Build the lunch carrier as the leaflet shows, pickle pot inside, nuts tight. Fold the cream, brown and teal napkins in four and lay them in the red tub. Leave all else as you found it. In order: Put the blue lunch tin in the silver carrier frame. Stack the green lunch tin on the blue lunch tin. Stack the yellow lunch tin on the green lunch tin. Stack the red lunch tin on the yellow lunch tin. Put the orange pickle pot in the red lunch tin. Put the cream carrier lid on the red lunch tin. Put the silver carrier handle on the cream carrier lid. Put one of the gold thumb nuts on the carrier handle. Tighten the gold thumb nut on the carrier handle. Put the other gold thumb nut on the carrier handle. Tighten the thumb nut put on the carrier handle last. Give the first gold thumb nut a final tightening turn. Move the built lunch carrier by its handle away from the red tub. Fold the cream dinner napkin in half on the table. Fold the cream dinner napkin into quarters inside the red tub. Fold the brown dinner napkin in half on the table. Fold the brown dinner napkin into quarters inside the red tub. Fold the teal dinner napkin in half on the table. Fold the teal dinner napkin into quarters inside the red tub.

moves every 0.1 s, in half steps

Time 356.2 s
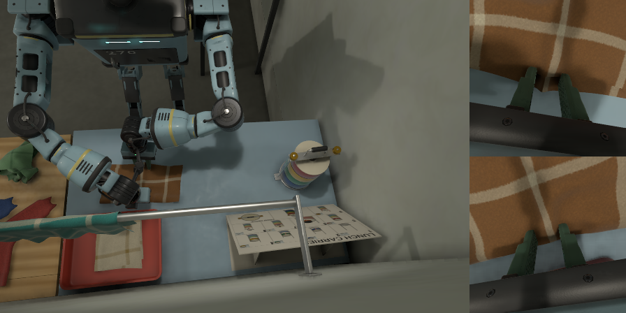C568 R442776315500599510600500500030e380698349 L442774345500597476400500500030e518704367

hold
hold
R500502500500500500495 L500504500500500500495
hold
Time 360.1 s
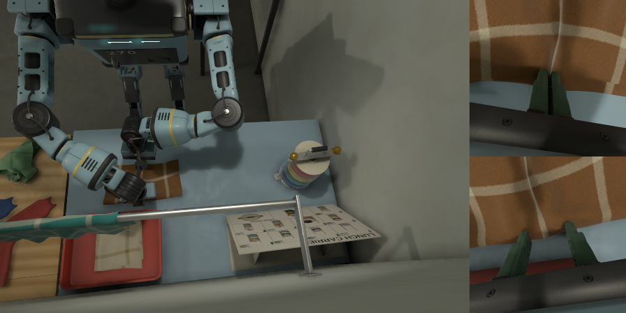C568 R447769315498599511599500516046e384695349 L442774345500597475400500500002e518704367

R494508504500496500510e494496500
R492512504500496500500
R494512504500496500500
R496516504
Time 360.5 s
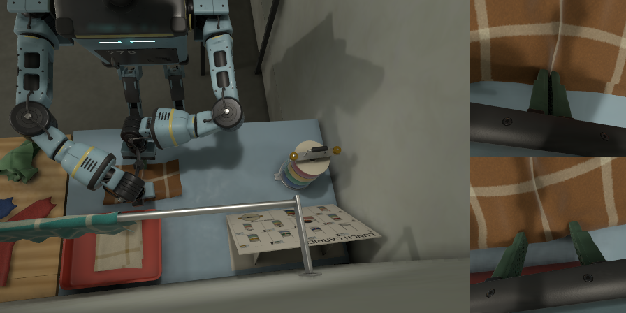C568 R446771316498599510598500519056e383696349 L442774345500597475400500500002e518704367

R498516502
R500516500
R500514500
R500510500
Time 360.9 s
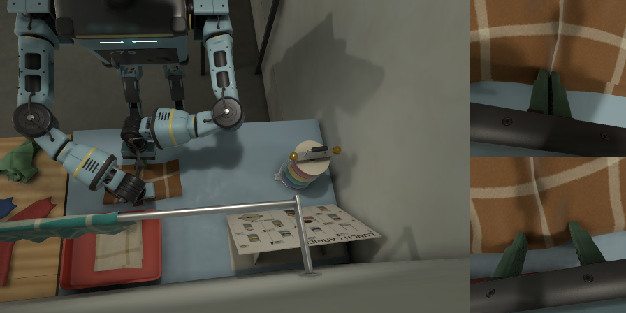C568 R445775316498599511598500519056e384698349 L442774345500597475400500500002e518704367

R500508500
R500506500
R500506500
hold
hold
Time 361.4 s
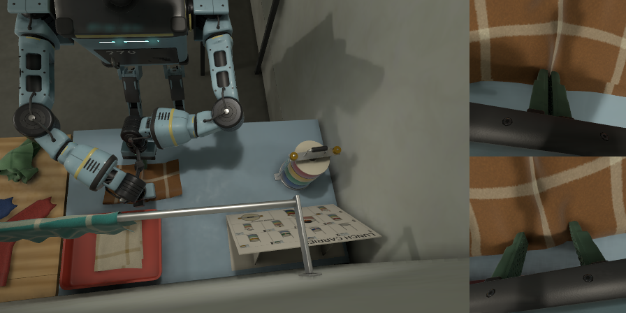C568 R445776316497599510598500519056e384698349 L442774345500597475400500500002e518704367

R500504500500500498493
hold
hold
hold
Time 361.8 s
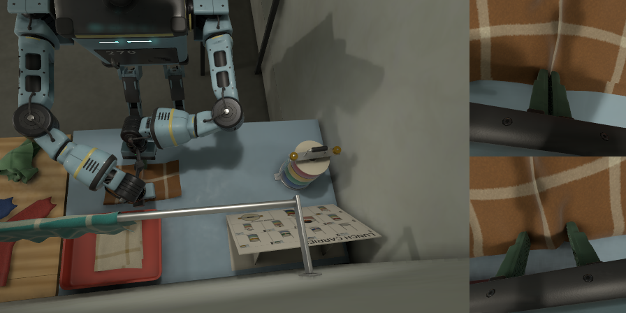C568 R445775316498599510598500519049e383698349 L442774345500597475400500500002e518704367

R500504500500500500494
hold
hold
hold
R500504500502500500493
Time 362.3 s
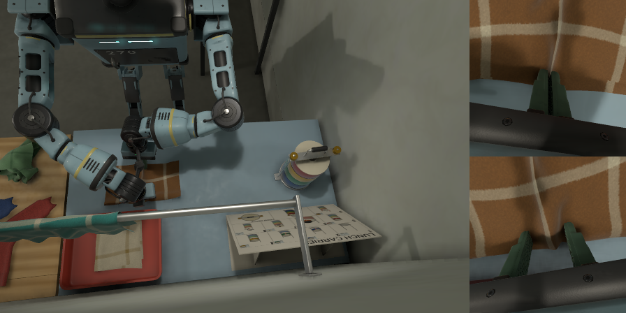C568 R445776316498600510598500519043e383698349 L442774345500597475400500500002e518704367

hold
hold
hold
R500504500500500498495
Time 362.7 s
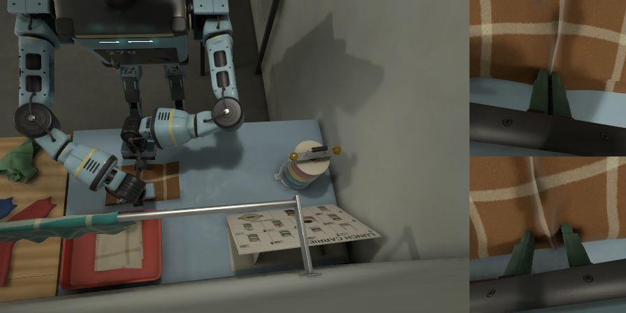C568 R445776316498599510598500519032e384698349 L442774345500597475400500500002e518704367

hold
R500504500500500500500
hold
R500504500500500500493
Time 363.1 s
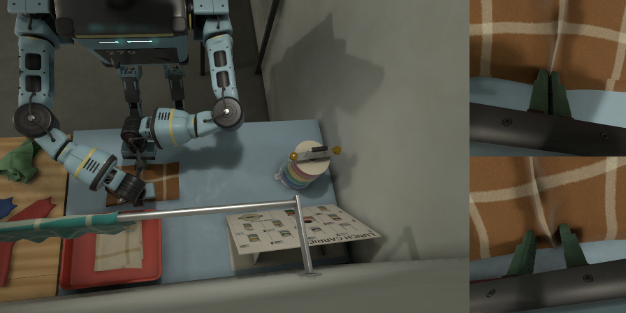C568 R445776316498599510598500519026e384698349 L442774345500597475400500500002e518704367

hold
hold
hold
R500504500500500500494
hold
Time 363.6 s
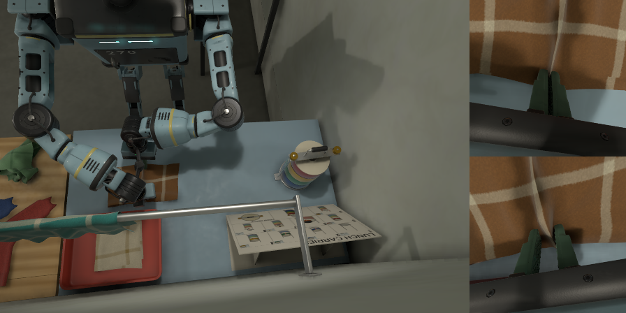C568 R445776316498600510598500519020e384698349 L442774345500597475400500500002e518704367

hold
hold
R498504500502500500493
hold
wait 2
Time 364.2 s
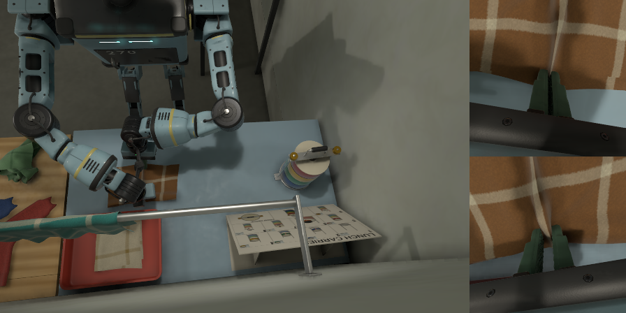C568 R445775316498599510598500519013e384698349 L442774345500597475400500500002e518704367

R500504500500500500493
R500504500500500500493
hold
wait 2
R498506500500500500490
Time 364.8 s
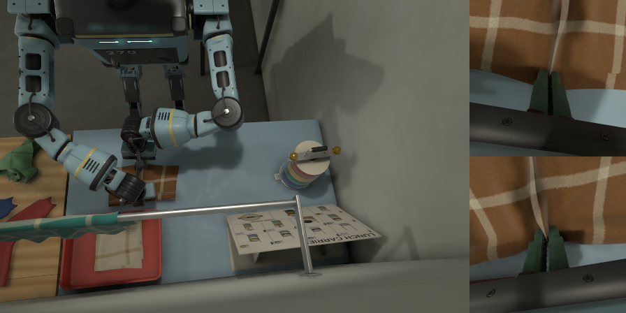C568 R445775316498599510598500519005e384698349 L442774345500597475400500500002e518704367

hold
hold
hold
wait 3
R498500500502502502500 L500498500502500498500
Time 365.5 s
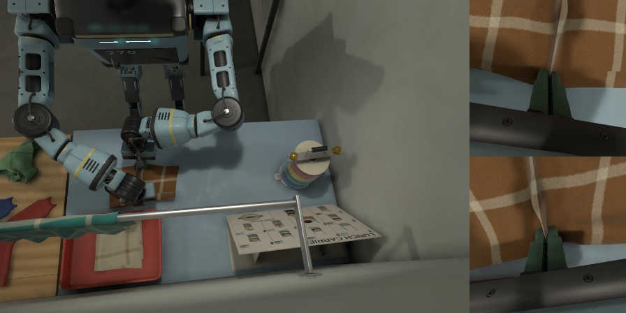C568 R445775316498599510598500519003e383698349 L442774345500597475400500500002e518704367

R498494502504504502500 L500490500504498498500
R500486504504506500500 L500480500506494500500
R500480504504508500500 L500472502506492500500
R500474506506508500500 L500466502506492500500e502480496
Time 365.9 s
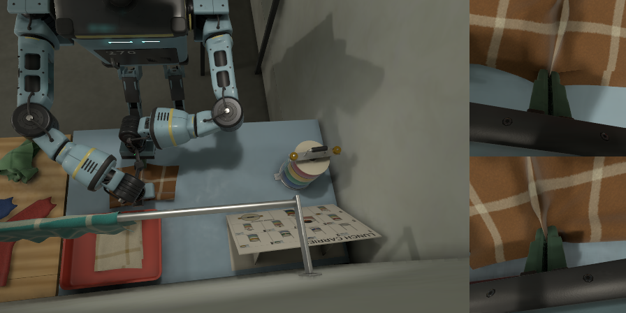C568 R445773317498599513599500515003e383697349 L442770345501598479400500496002e518702366

R500470506508508500500 L500462502506492500500e500476494
R500462506506508500500 L500458502506494500500e500476494
R498456508506506502500 L500454504506496500500e502476496
R500448510506504502500 L500444506504498500500
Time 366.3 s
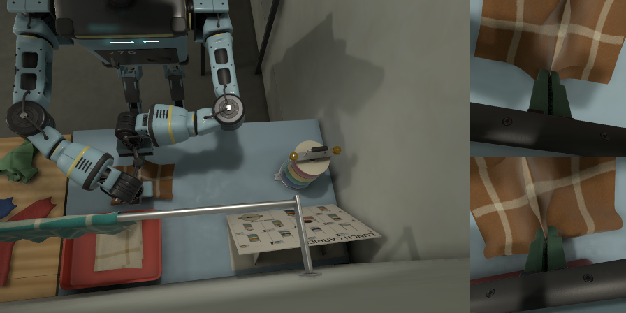C568 R445765319498598518600500510003e382693348 L442761346501599483400500492002e518697365

R500444510504504500500 L502440508504500500500
R498440510504504500500e486466496 L502440508504502500500
R496438510504504500500e488462496 L500440508504504500500
R496440510504504500500 L500442508504506498500
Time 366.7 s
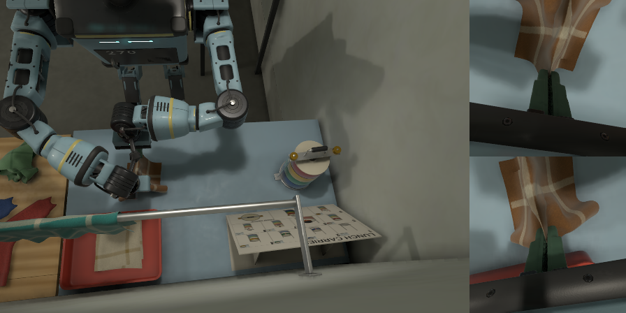C568 R445752321499598520600500506003e379686347 L442747348501599486400500493002e519691364

R494444510504508500500 L502444506504510498500
R488448506502516498500 L502448504502516498500
R484454506502522496500 L504454500500522496500
R478458503502528496500 L504458498500528496500
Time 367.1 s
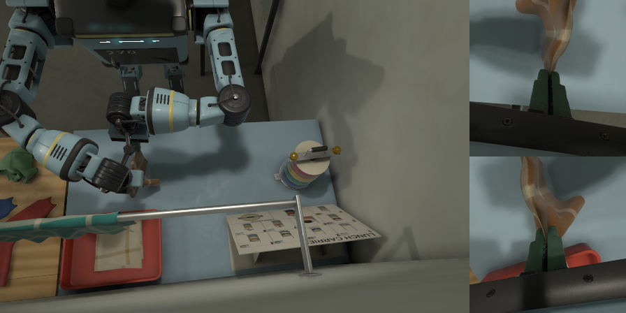C568 R442740322503598522600498495003e373681347 L443736348501599487400502505002e520684364

R476464501500530496500 L506464498500530496500
R476468499498532494500e450480507 L504468494498532494500e502470500
R476472499498532494500e448484509 L504474492498532492500
R476478497496532492500e450490509 L502478488496532492500
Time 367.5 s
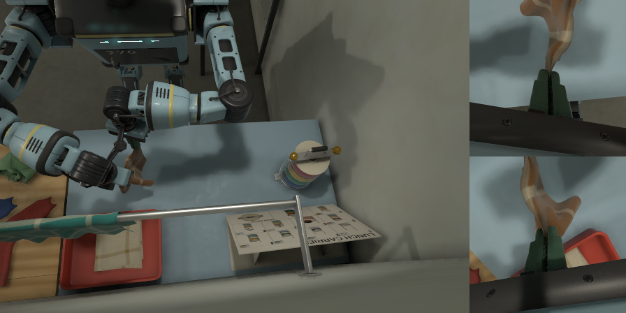C568 R437733322512597519596494472003e363677348 L444729347502599486404506528002e520679364

R478486497494530492500e450496511 L500484484494530492500
R480488495492530490500e452492513 L501488480492530490500
R480492495492530490500 L501494478490530490500
R480492495492530490500 L501492478490530490500
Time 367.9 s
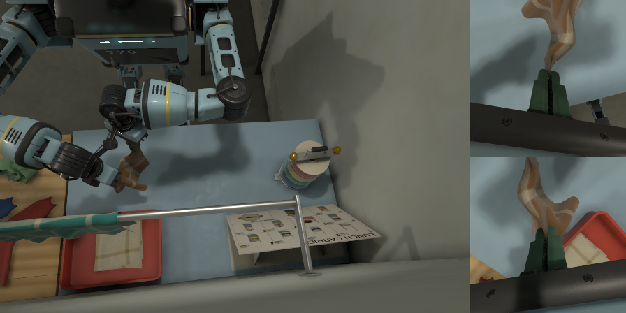C568 R433730321523597510586485451003e352676351 L444726343505598480414515549002e519675364

R480494495492530490500 L501492480492528490500
R478492495492530490500 L501492478492528490500
R478492495492530490500 L499492480492530490500
R478492495492528490500 L499492480490530492500
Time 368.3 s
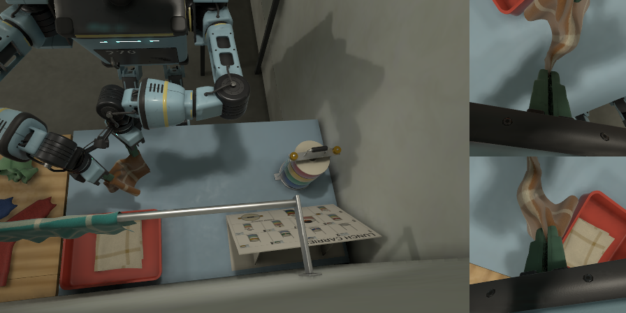C568 R428728320531595498571475434003e341676355 L444724339508596473429525566002e517673364

R478490495492528490500 L499492478490530492500
R478492493492530492500 L501492478492530490500
R480492493492530492500 L499492478492528490500
R480492491488528490500e467492521 L499492476488528490500
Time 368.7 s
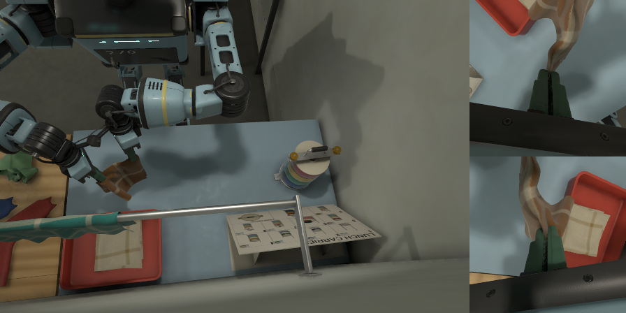C568 R423726319536592484553466422003e333677359 L444722334508593465447534578002e517671364

R482492488486526490500 L499492474484526492500
R484494486484524492500 L497494470482524492500
R486496482480524493500 L497496466480524491500
R489494480478524493500 L497496462478522493500e504490502
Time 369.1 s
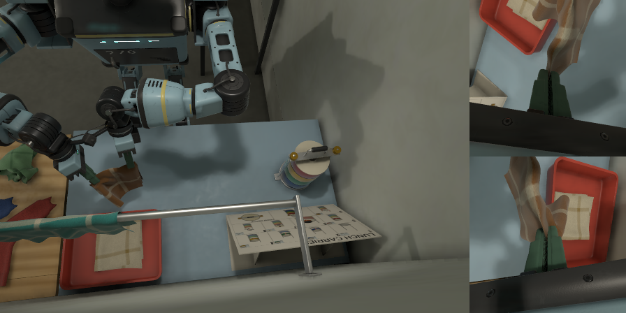C568 R420725316537586466535453419003e328676363 L444721327506587452466547581002e517669364

R489494480476522493500 L497494462476522493500e504490502
R489492480476522493500 L495494464476522493500e506494502
R489492480476522493500 L495494464478522493500e506496502
R489492480478520493500 L497494464478520495500e506498502
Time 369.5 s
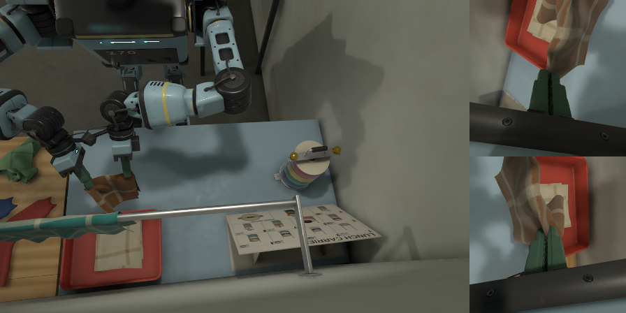C568 R418723311535576445519437424003e325678365 L443720319501577437482562576002e519668365

R490496482480518493500 L497498468480518495500e508498502
R492496486484514496500 L497496478484514496500e508498502
R494498492490510498500 L498496484490510496500
R496498496494506498500
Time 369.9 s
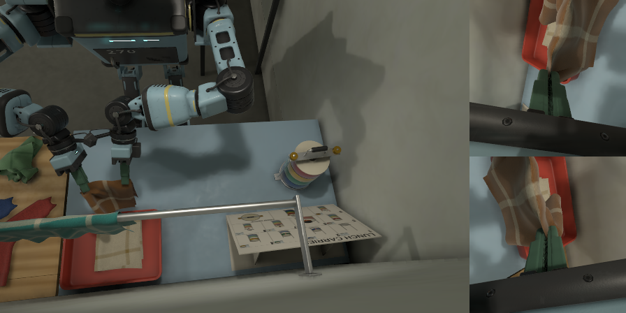C568 R416722308531568433508428431003e325679365 L442719314496569428492572569002e520667365

L500502498498502500500
hold
hold
hold
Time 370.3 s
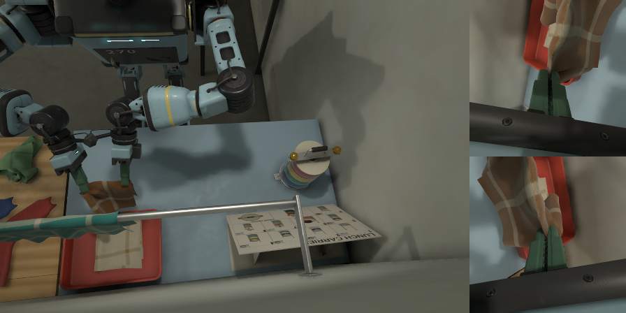C568 R416722308531567432507428431003e325680365 L442719313495569428493572569002e520667365

hold
hold
hold
hold
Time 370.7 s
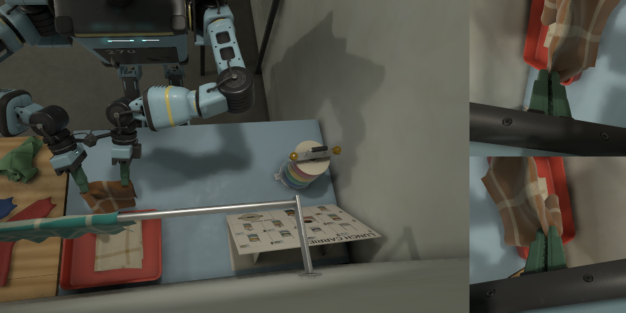C568 R416722308531567433507428431003e325680365 L442719313495569428493572569002e520667365

hold
hold
hold
hold
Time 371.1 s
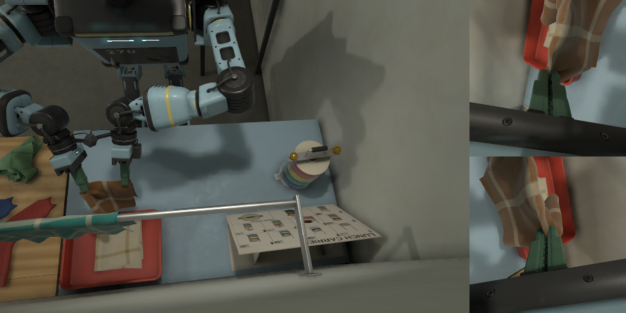C568 R416722308531567433507428431003e325680365 L442719313495569428493572569002e520667365

hold
hold
hold
hold
hold
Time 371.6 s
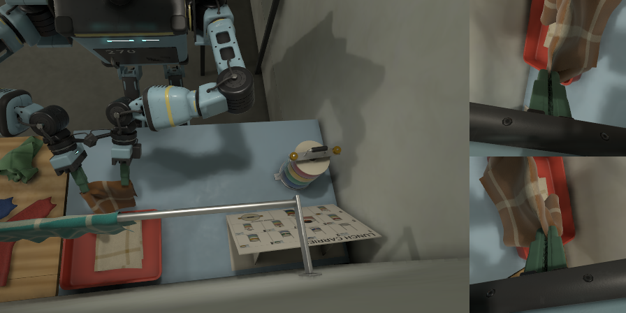C568 R416722308531567433507428431003e325680365 L442719313495569428493572569002e520667365

R500502488496500500500 L498500488494500500500
R499502472490502500500 L499502472488500500500
R497500456482502500500 L499504458482500498500
R498498444474502497500 L499502446476502497500
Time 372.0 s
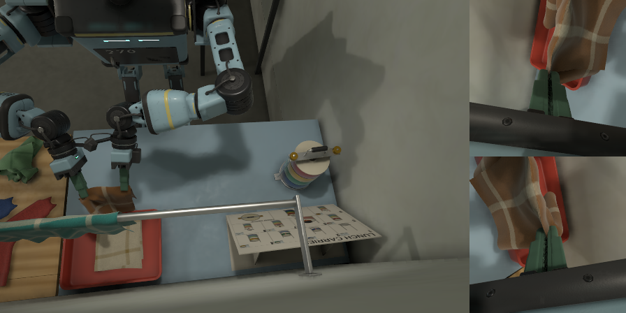C568 R416722303530562428507423437003e326682365 L442719308496563422493577563002e519669365

R498498436472502497500 L500500436472502497500
R498498432472502497500 L500502432472502497500e482518494
R500500430474502497500e514524488 L500504430476500497500e480516495
R500502430478502497500 L502504432480500499500e484520496
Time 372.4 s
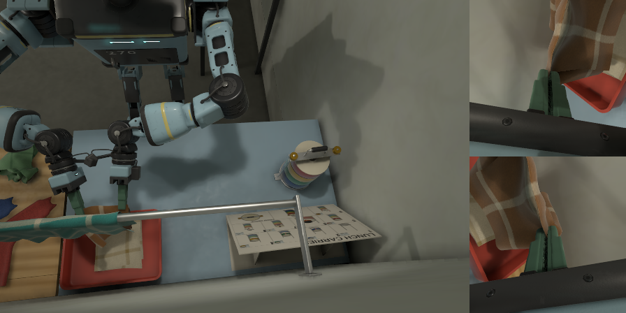C568 R416723288530546417504412453003e328688363 L442720293496547412496588547002e516673363

R502500432484500498500 L502504432484500500500e484518498
R502508434490500500500 L504510434488500498500e482520498
R502508438 L504510438e480516497
R504512442498500500500 L504512442
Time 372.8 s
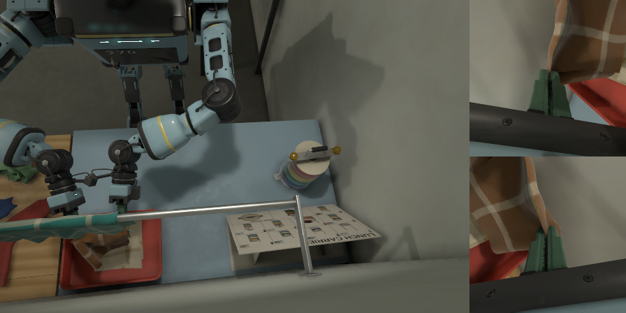C568 R416724273531539413504408461003e334690360 L442721279497539408497592539002e511677362

R503512446500500498500 L503514446502500502500
R501514450504500500500 L501518450504502502500
R501520458508500500500 L503520458508500500500
R503524466510500500500 L501524466512500500500
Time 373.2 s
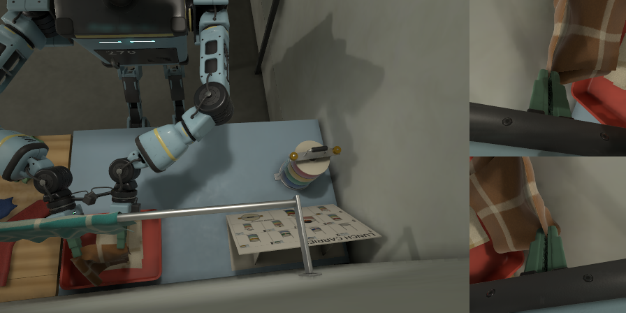C568 R417727262531541414504409458003e340690356 L443725268496542409496591542002e506681362

R501526476512500500500 L501526474514500502500
R500526484514500500500 L500528482514500502500
R500524490514500502500 L500524490512500500500
R500516494510500502500 L500516496508500500500
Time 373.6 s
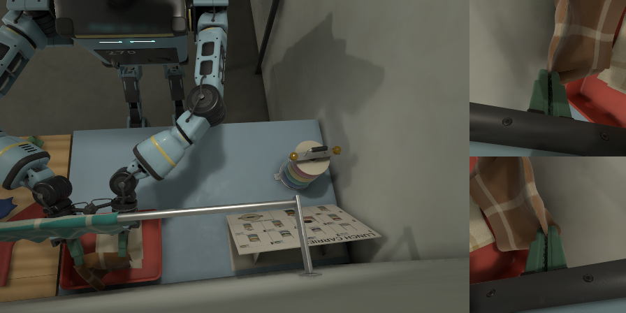C568 R417732258531548418504413450003e345689354 L443730263496550413495586550002e501684362

R500508498 L500508498504500500500
L502504500502500500500
L500500500
hold
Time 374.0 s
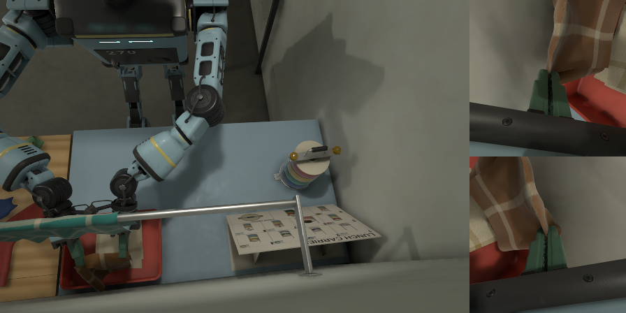C568 R417734258530551420505415448003e346688353 L443732263496552415495585553002e500685362

hold
hold
hold
hold
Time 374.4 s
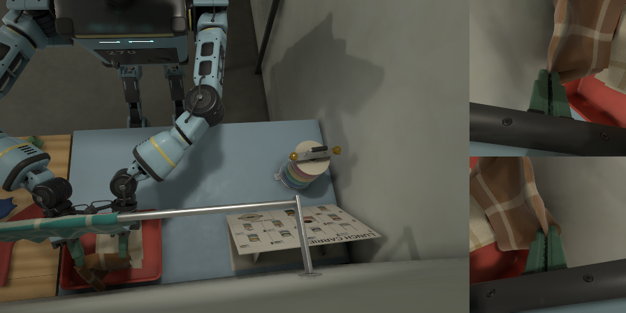C568 R417734258530551420505415448003e346688353 L443731263496552415495585553002e500685362

hold
hold
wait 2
R502504494 L504504494
R506508486 L506508486
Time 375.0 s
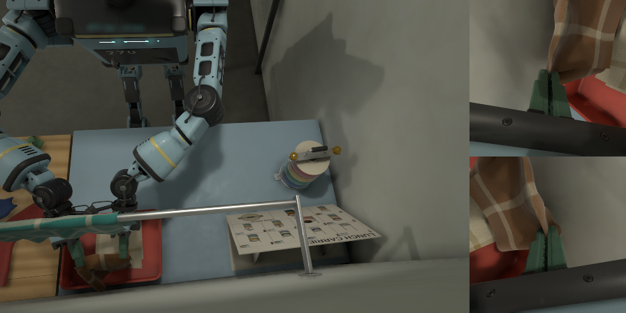C568 R417734257530551420505415448003e346689353 L444732262496552415495585552002e500685362

R511512480 L511512480
R513514476 L513514476
R513516476 L513516476
R511516478e530502491 L511518480
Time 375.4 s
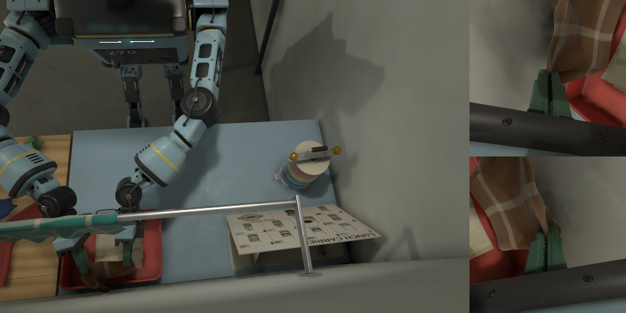C568 R420738252530551420505415448003e352690351 L446735257496552415495585553002e497688362

R506520488 L506520488
R502520496 L502520496
R500522506502502500500 L502522506502500500500
R500518512504500500500 L500518512504500500500
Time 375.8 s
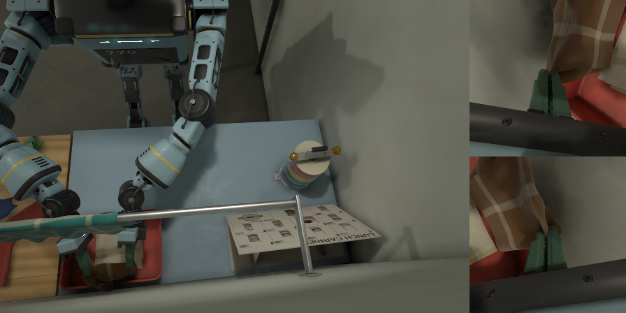C568 R421742252530552420505415447003e355692351 L447740257495553415495584553002e495691363

R499516520504500500500 L501514520504500500500e516492496
R499514526506500500500 L499512526506500500500
R499512530508500500500 L499510530508500500500
R497510532510500500500 L499512532510500500500
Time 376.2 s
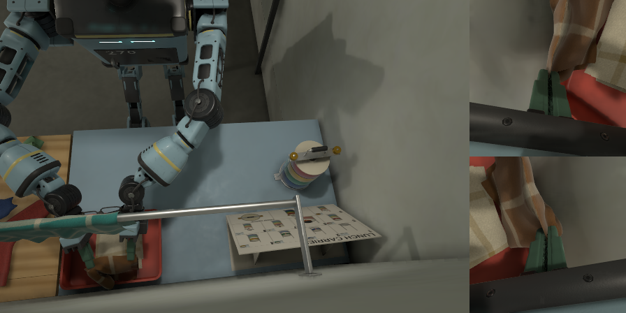C568 R420745258530556423505418443003e352693352 L447742263495557418495582557002e499690362

R499518534512500500500 L497516532512500500500
R499522534514500500500 L497520532514500500500
R499526534518500502500 L497524532518500502500
R499528534518500502500 L499526534518500502500
